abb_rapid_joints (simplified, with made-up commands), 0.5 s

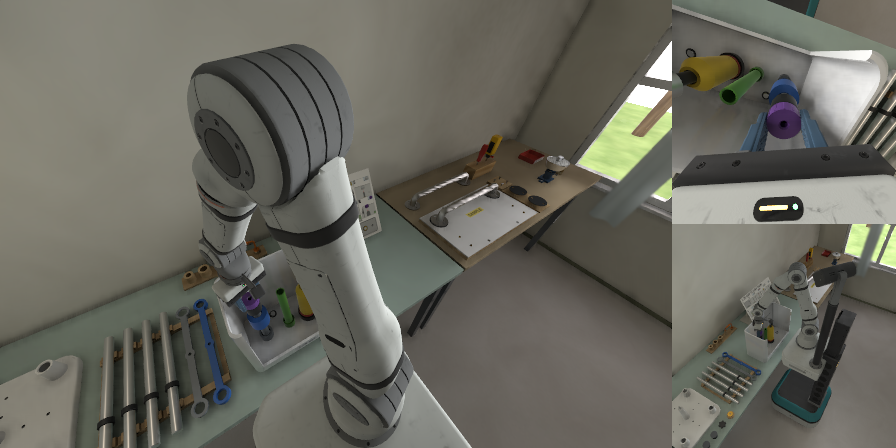R joints -22 13 136 0 31 1, 384 131 246, 1 0 -100, -37 93 0, 41. Torso joints 535. Base. Head -32 45. Camera -9 106 849, 60 -37 -71, -53 -85 0
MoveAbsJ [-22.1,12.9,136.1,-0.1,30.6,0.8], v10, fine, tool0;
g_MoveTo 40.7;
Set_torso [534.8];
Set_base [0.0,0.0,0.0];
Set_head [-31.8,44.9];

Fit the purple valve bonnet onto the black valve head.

MoveAbsJ [-21.9,14.8,136.2,0.2,29.3,0.2], v20, fine, tool0;
g_MoveTo 30.7;
Set_torso [533.4];
Set_head [-31.7,44.9];
